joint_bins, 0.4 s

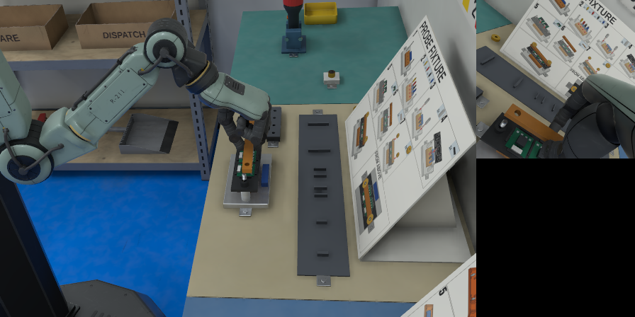R joints -30 1 128 -8 -92 10, 484 220 110, 1 0 -100, 96 29 1, 4, tips 20 40 148, 22 71 150, 8 54 76, -13 51 67. Torso joints 646. Camera 841 -585 771, -34 71 -62, 92 37 -8

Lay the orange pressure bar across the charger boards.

123 122 126 125 135 133 0 128 128 128 128 128 128 128 128 128 128 128 128 128
